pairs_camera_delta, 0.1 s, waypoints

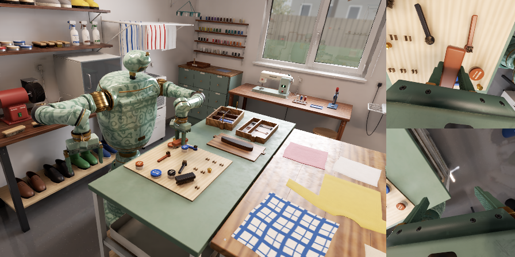R -436 147 999, -6 91 42, -77 23 -60, 110. L -72 73 1368, -6 91 40, -73 -32 60, 35. Base. Camera 757, 7 -90 -42

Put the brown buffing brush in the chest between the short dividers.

R: position x=+0 y=+0 z=+0 rotation rx=+0.0 ry=-0.5 rz=+0.2 | L: position x=+49 y=-38 z=+67 rotation rx=+1.7 ry=-12.6 rz=-5.7 grip=-9 | base forward=+0 left=+0 turn_left=+0.0
